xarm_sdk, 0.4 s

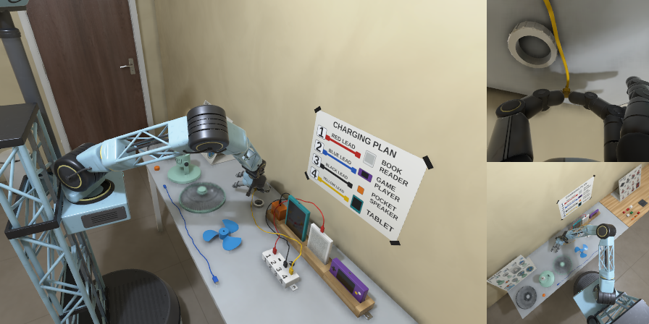R 785 73 45, 29 44 -85, -69 71 14, 6, tips 0 -18 158, 30 109 169, 0 11 160, -30 116 165. Base. Camera 206 -1011 940, 36 78 -52, 91 -41 2
arm.set_servo_cartesian([785.2, 73.0, 44.5, 170.8, 30.9, -140.9])
arm.set_gripper_position(33)
arm.move_thumb(0.0, -18.3, 157.8)
arm.move_index(30.3, 109.2, 168.7)
arm.move_middle(0.0, 11.0, 160.4)
arm.move_ring(-30.3, 115.6, 164.6)
base.move(0.0, 0.0, 0.0)

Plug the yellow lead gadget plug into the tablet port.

arm.set_servo_cartesian([785.3, 72.6, 48.0, 170.7, 30.8, -140.9])
arm.set_gripper_position(0)
arm.move_thumb(0.0, -10.3, 153.8)
arm.move_index(30.3, 99.6, 174.1)
arm.move_middle(0.0, -2.0, 153.6)
arm.move_ring(-30.3, 106.0, 170.9)
